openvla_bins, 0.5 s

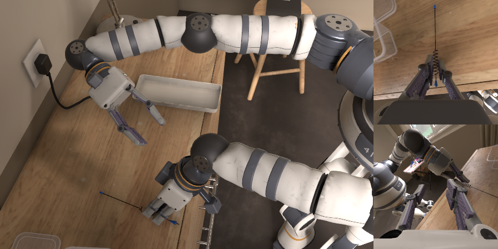R -83 8 770, 67 71 -22, -71 70 10, 50. L -64 183 776, -45 58 68, 39 -55 74, 11. Camera 756, -1 -61 -79

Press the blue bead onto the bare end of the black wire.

128 128 128 128 128 128 106 127 129 130 128 128 128 46
